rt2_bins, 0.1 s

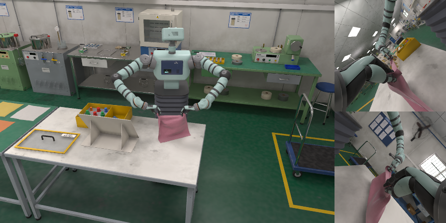R 412 -116 188, 2 47 -88, 3 88 47, 0, tips 11 38 103, 20 44 104, 3 48 105. L 420 84 188, -1 -47 -88, 4 88 -47, 0, tips 11 -36 105, 18 -42 105, 4 -42 106. Base. Camera 2168 -59 1232, -87 1 -50, 1 100 1

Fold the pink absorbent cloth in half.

0 122 128 122 127 128 128 255 128 128 128 128 128 128 128 128 128 122 129 122 129 128 128 255 128 128 128 128 128 128 128 128 128 128 128 128
